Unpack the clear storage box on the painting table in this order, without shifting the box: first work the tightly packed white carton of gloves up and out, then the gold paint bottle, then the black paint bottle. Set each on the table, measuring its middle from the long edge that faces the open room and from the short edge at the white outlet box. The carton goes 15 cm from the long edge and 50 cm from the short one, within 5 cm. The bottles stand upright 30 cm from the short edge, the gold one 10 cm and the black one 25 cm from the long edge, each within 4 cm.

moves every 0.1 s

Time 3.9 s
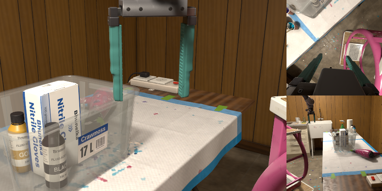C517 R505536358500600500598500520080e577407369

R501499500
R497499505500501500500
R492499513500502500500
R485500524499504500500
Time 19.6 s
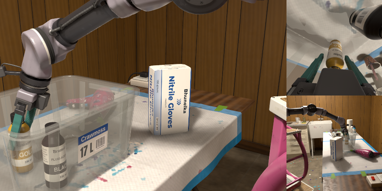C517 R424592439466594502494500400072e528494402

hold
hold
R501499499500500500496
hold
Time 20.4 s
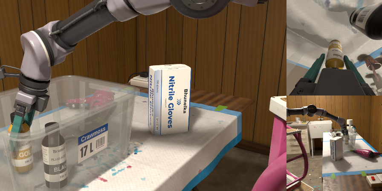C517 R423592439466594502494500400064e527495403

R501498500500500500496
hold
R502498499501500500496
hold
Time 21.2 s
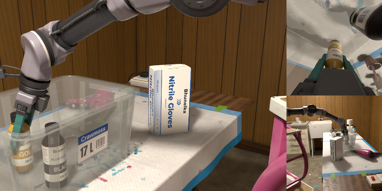C517 R423592439466594502494500400051e527495402

hold
hold
R502489499500500500496
R502478499
R500464499
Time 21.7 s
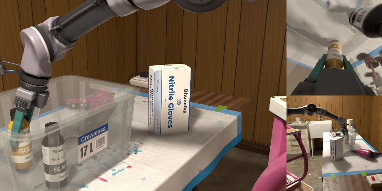C517 R423588439466594502494500400051e528491402

R501456500
R501449500
R503448500
R504447502
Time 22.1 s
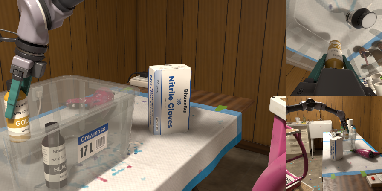C517 R424569439466594502494500400051e529477400

R506447504
R511448506
R516449509
R522454514
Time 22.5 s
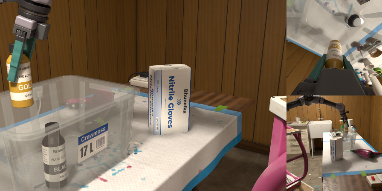C517 R428548442466594502494500400051e533462399

R527459519
R533468523
R536477525
R534486524
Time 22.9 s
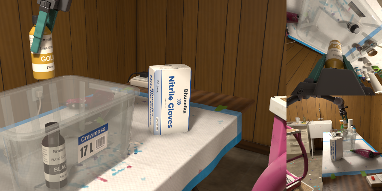C517 R440534452466594502494500400051e541446401

R527492519
R516497510
R506498502
hold
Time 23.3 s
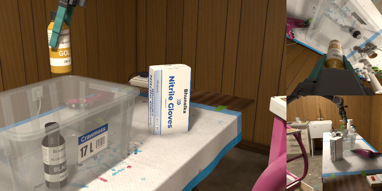C517 R448533457466594502494500400051e545441403

hold
R511497507500498500500
R523497516500496500500
R534496524500494501500
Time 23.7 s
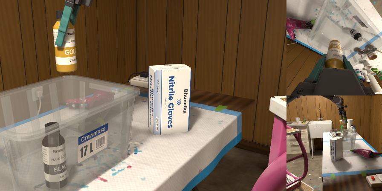C517 R452533461466594501497500400051e547439406

R540495526500492500500
R544496530500491500500
R545496531500490500500
R545496531500489500500e521488524
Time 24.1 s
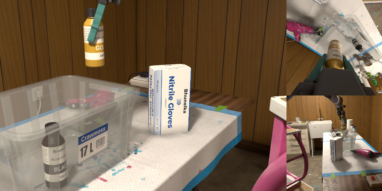C517 R469532474466594497510500401051e556431416

R545496530500488500500
R544496530500488500500
R545496531500488500500
R545496531500487499500
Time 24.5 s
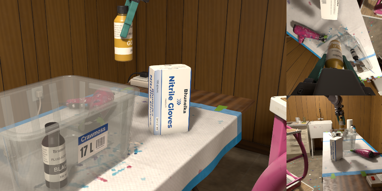C517 R488531488467594491528500404051e566427427

R545496530500487499500
R545496530500487500500
R545496530500486500500
R544496531500486500500
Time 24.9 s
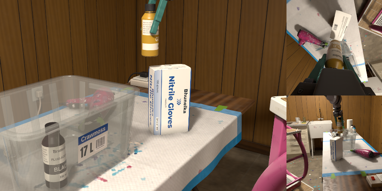C517 R507530501470594484546500411051e575427438

R544497530500486500500
R545499530500487500500
R545502530500487500500
R544507530500486500500
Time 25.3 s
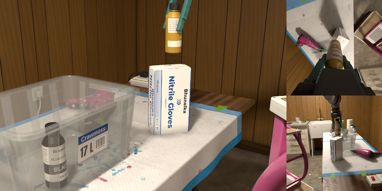C517 R526530515473594479563500423051e584430450

R542513529500486500500
R540520528500487500500
R538527526501488500500
R533534522501488500500
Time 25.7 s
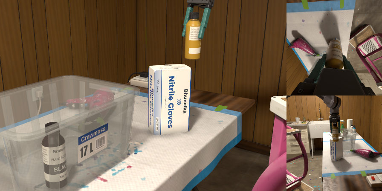C517 R543539528478594474577500437051e590440462

R529538518500488500500
R523544515500489500500
R519547512501490500500
R514549509501490500500
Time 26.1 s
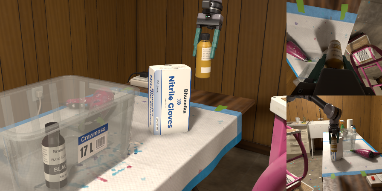C517 R554559535483594471587501450051e593454472

R511550507500491500500
R508549504500493500500
R505545502500496500500
R502537501501498500500
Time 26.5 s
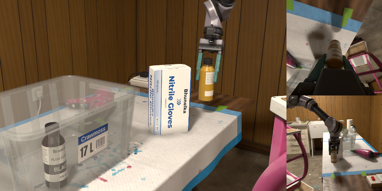C517 R557580537486594469592500460051e594470478

R501531500
R500521500
R500515499
R500509499
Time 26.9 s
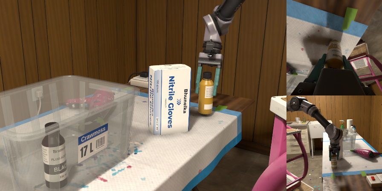C517 R558591537486594469592501461051e593478480

R500507499500500500521
R500503500
hold
hold
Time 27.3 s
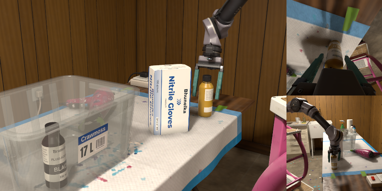C517 R557593538486594469592501461072e593480481

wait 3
R500499499
R499499498
hold
hold
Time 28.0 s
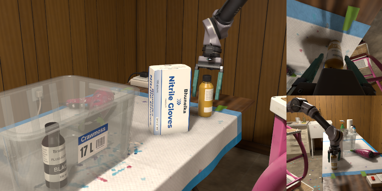C517 R557594537486594469592501461072e593480480

hold
R500486499
R500472499
R500457500
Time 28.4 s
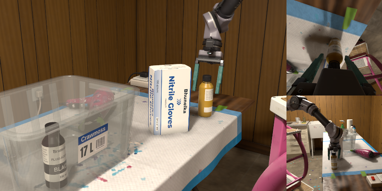C517 R557586537486594469592501460072e593475480

R500450498
R497445496500499500500
R494445492500498499500
R489448485502495499500
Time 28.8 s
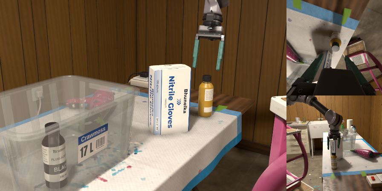C517 R556563535487594470593500462072e593460475

R483453477503492499500
R476463469504489498500
R470475463504488498500
R467486458504488499500
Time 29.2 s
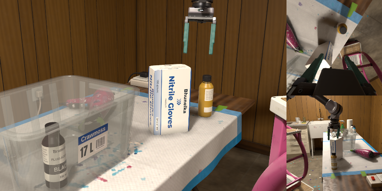C517 R545550522493596474597501478072e588444463

R467494457505487499500
R466498457506486499500
R465499457506486499500
R465498457506485499500
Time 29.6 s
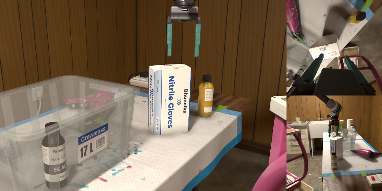C517 R530550503499598481600500498072e580435451

R465499457506484500500
R465499457506484501500
R465499457506484501500
R465498457506484501500
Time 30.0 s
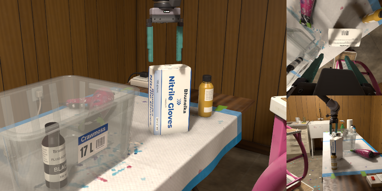C517 R515550485502600491598500522072e573430439

R465499457506484501500
R465499457506484502500
R464499457506484503500
R464498458506484503500
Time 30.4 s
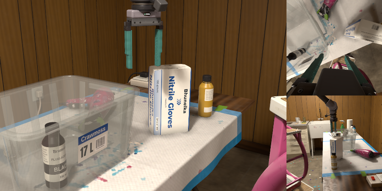C517 R500550467500600500589500545072e566427427

R464498457506485503500
R464499457506485503500
R464499457505485504500
R464501457504486504500
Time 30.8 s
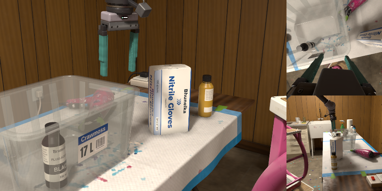C517 R484550449494600507577500564072e560427416

R464502458504486504500
R463505457504487504500
R462507458504488504500
R463512460503489503500
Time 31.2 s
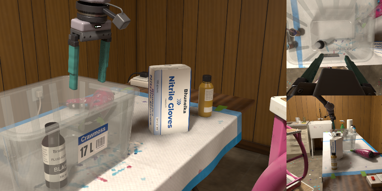C517 R468553431487599511564500577072e553431407

R465516464503490503500
R470522471502492503500
R476525479501494503500
R485524490
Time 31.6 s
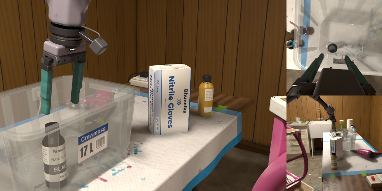C517 R456563420483598511555500583072e544440401

R492520495
R497511499
R500503499
hold
hold
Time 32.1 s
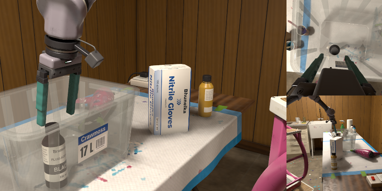C517 R455567419482598511555500583072e541445400

R501498500
hold
R501498500
R502498500
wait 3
R499509501
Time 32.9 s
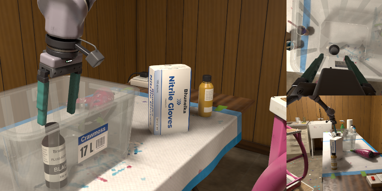C517 R455567419482598511555500583072e542445400

R496520503
R494530505
R493534505
R493536505
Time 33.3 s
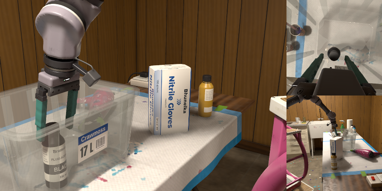C517 R452579421483598511555500583072e537454402

R494533505
R495526504
R497518502
R499508500
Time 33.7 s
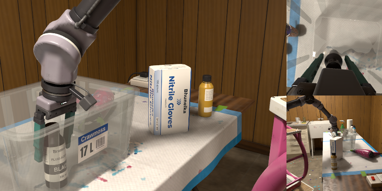C517 R450591423483598511555500583072e533465403

hold
hold
R501498500501500500496
hold
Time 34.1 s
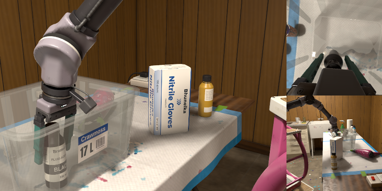C517 R450592423483598512555500583072e533465403

hold
hold
hold
R501499499500500500496
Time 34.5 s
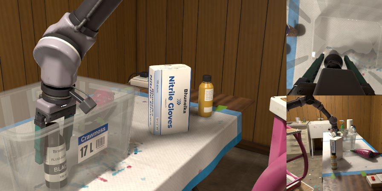C517 R450592423483598512555499583068e533465403

hold
R501499499500500500496
hold
R501498500500500501496
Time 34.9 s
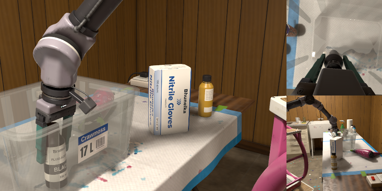C517 R450592423483598512555499583060e533466403

hold
R501498500500500500496
hold
R501499499500500500496
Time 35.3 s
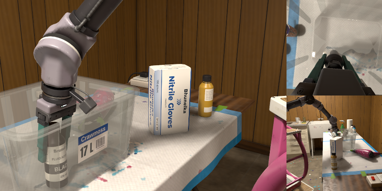C517 R450592423482598512555500583052e533465403

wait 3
R501499499500500500496
hold
hold
R501489500
R501478500
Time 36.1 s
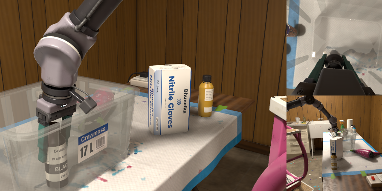C517 R450591423483598512555500583051e533464403

R500465500
R501457499
R501449500
R502448501
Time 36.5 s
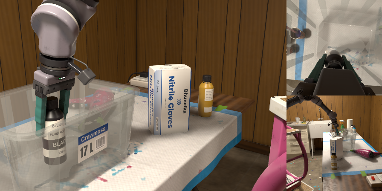C517 R450574423482598512555500583051e538453402

R502447503
R504447505
R507448510
R510451515
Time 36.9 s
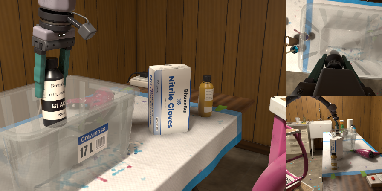C517 R451552426482598512555500583051e545440403

R514455521
R517460527
R521468534
R523477537
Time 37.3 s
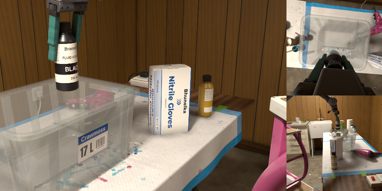C517 R458536437482598512555500583051e554431408

R521486534
R517493527
R510497515
R504498505
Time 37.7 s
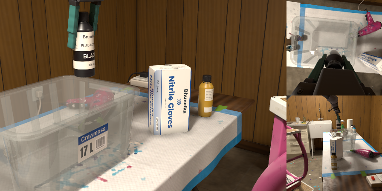C517 R464533449482598512555500583051e559427414

hold
hold
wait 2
R501499498
hold
